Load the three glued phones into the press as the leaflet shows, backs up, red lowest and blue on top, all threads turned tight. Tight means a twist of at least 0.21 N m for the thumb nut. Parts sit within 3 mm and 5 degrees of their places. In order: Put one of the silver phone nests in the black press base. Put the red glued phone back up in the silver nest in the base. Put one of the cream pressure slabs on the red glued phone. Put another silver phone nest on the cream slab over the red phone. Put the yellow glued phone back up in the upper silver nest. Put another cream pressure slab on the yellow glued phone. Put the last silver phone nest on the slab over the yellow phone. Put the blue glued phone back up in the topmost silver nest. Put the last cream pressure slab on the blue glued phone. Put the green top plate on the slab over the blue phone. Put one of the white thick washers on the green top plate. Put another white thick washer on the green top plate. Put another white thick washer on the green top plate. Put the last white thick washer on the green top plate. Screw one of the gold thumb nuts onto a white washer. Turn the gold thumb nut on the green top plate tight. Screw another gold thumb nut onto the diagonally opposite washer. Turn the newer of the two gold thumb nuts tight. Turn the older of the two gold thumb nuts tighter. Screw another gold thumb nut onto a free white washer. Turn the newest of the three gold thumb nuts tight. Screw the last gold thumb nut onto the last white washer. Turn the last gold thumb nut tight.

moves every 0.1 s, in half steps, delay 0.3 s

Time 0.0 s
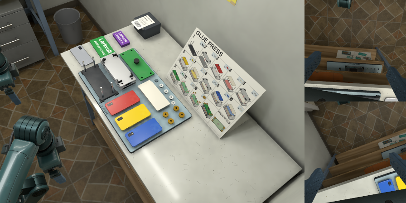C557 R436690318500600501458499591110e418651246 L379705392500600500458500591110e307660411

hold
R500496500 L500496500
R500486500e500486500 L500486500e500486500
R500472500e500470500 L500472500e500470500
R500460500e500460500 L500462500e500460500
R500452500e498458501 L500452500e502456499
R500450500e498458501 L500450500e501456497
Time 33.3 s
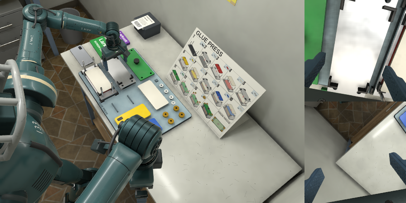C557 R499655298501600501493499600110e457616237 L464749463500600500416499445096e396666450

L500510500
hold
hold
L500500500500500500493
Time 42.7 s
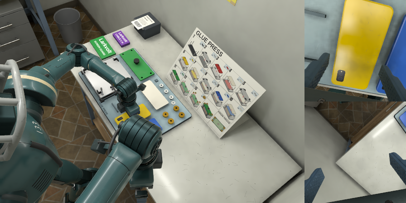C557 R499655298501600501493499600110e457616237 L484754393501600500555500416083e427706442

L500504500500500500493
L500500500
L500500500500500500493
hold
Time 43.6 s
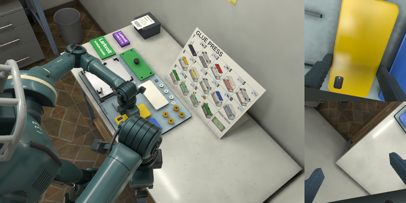C557 R499655298501600501493499600110e457616237 L484757393501600500555500416073e426707442

L473430535500528500500
L460446551500542500500
L453458563500550500500
L450466565500552500500
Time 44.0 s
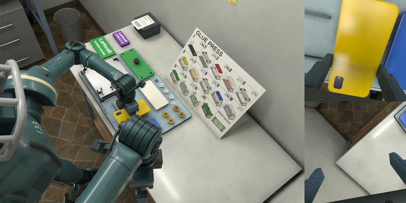C557 R499655298501600501493499600110e457616237 L483746395500600500551500414073e426702444

L450470565500554500500
L452472564501554502500
L451470567501552502500
L450470565500552500500
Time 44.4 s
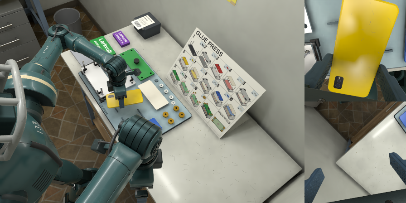C557 R499655298501600501493499600110e457616237 L473736408500600500517499402073e411685450

L450470565502554499500e425412471
L451470567502554499500
L451470567500552500500
L449472568500554500500
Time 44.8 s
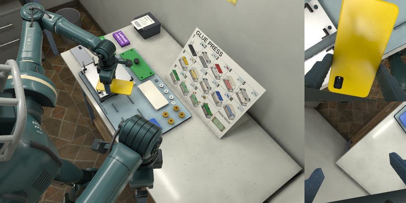C557 R499655298500600501493499600110e457616237 L462730422499600500478499403073e393661449

L450480565500554500500
L452494561501552502500
L460532551501542502500
L473570538501532502500
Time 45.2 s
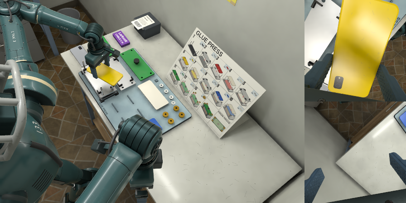C557 R499655298500600501493499600110e457616237 L451724437500600500441500419073e378649441

L486588522500518500500
L494584506500506500500
L497564499
L502538499
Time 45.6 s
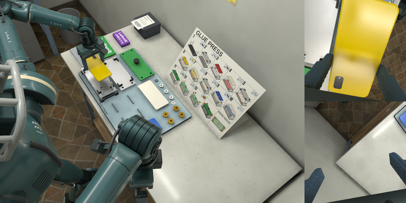C557 R499655298501600501493499600110e457616237 L442731448499600500418499442073e373648439

L502516499
hold
hold
hold
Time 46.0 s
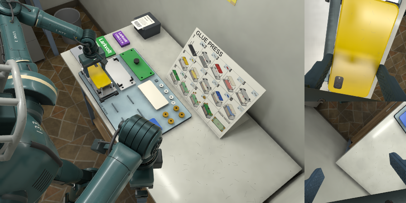C557 R499655298501600501493499600110e457616237 L441745449499600500417499445073e378651442

L500498500
hold
L500504500
L500512500
L500516500
L500514500
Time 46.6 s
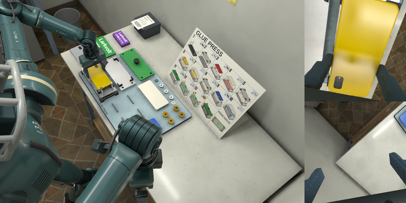C557 R499655298501600501493499600110e457616237 L441746449499600500417499445073e378651442

L500512500
L502512499
hold
L499502498
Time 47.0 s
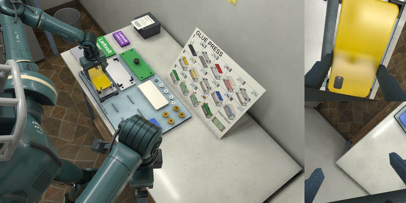C557 R499655298501600501493499600110e457616237 L441749449499600500417499445073e379652443

hold
hold
L500502500500500500510
L500502500500500500508
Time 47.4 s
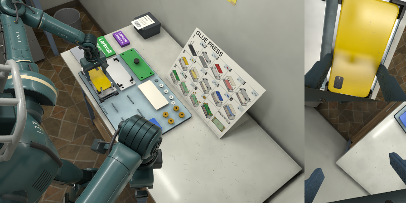C557 R499655298501600501493499600110e457616237 L441750448499600500417499445073e380653443

hold
hold
L500498500
L500488500
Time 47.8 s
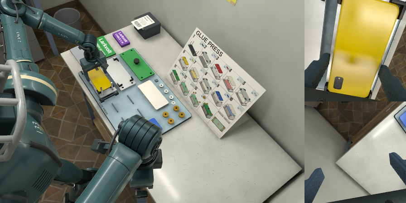C557 R499655298501600501493499600110e457616237 L441751448499600499417499445081e380653443

L500472500e486496493
L504448499e479494490
L515430494500500500503
L541428482
L568438469
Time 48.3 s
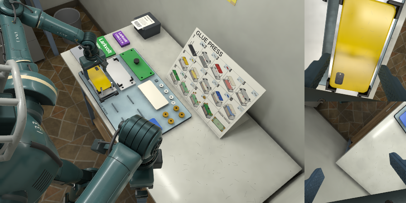C557 R499655298501600501493499600110e457616237 L441746448499600500417499445081e378652443

L590468461
L601496456
L604512454
L604514454
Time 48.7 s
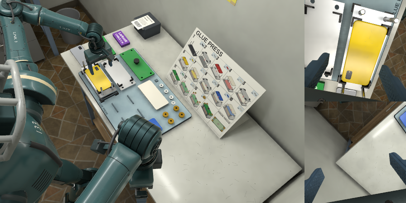C557 R499655298501600501493499600110e457616237 L452732444499600500417500445084e379653443

L602514455
L604514454
L603514452e615590478
L603514452
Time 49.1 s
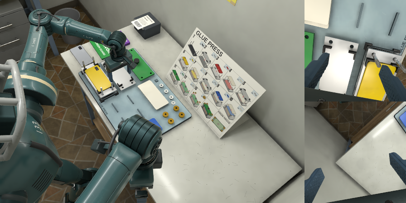C557 R499655298501600501493499600110e457616237 L475734434499600500417499445084e400672451

L605514451501502497500
L603514452
L593512459
L577512465
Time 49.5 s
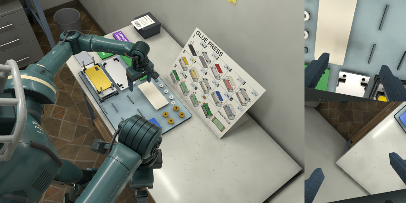C557 R499655298501600501493499600110e457616237 L498737424499600500417500444084e425692447

L552508477
L532504486
L515502494
hold
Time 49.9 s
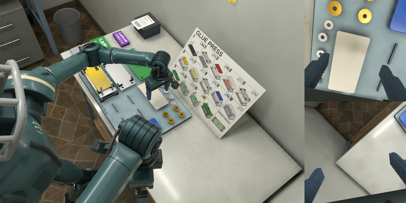C557 R499655298501600501493499600110e457616237 L518739415500600501416500445084e447699434

hold
hold
hold
hold
L494504509
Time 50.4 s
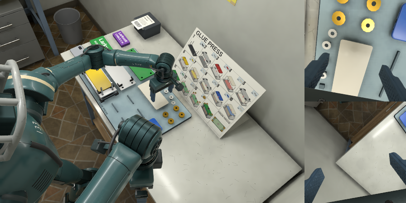C557 R499655298501600501493499600110e457616237 L520740414501600501416501445084e449699433

L486508522
L472516541
L463524556
L459534561
L464540553
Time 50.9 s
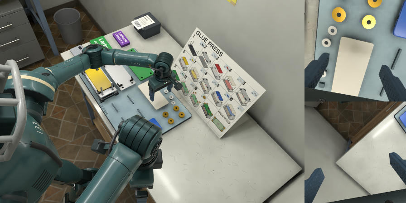C557 R499655298501600501493499600110e457616237 L519741417500600501416501445084e447699435

L478548532
L492550513
L498538504
L500522500500500500493
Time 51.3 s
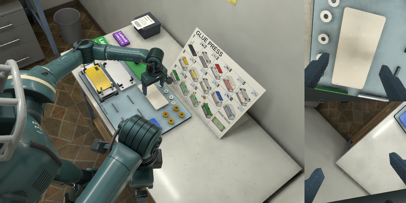C557 R499655298501600501493499600110e457616237 L510748429501600500416501445084e436699441

L500510500
L500504500500500500493
L500500500500500500493
hold
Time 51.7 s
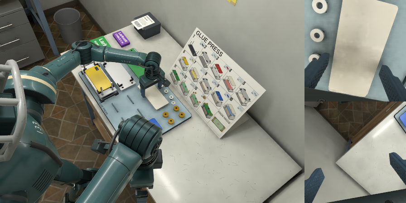C557 R499655298501600501493499600110e457616237 L509756430500600500416501445084e434701441

L500500500500500500493
hold
hold
L500496500
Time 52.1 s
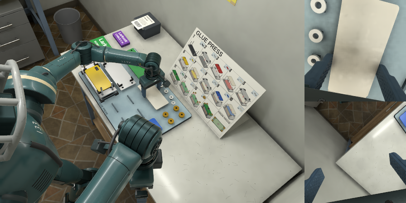C557 R499655298501600501493499600110e457616237 L509756430500600500416500445073e434701441

L500486500
L496472501
L473464506
L447462514
L419460523
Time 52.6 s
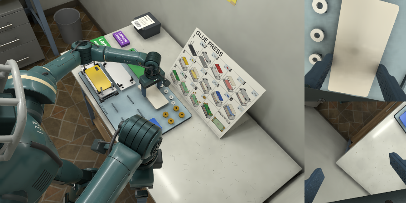C557 R499655298501600501493499600110e457616237 L509754430500600500416500445073e434701441

L401456528
L394454528
L390454531
L389454532
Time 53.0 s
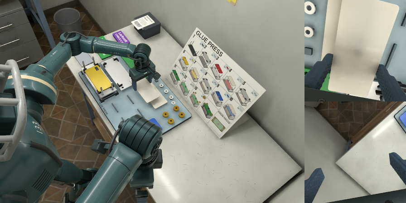C557 R499655298500600501493499600110e457616237 L495746434501600501416501445073e424694447

L390454531
L388454530
L390460531e403404457
L395486530e414432455
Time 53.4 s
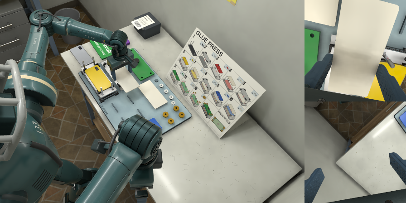C557 R499655298500600501493499600110e457616237 L471736441500600500416500445073e400673451

L409522526
L437556518
L471576507
L491566504501500502500
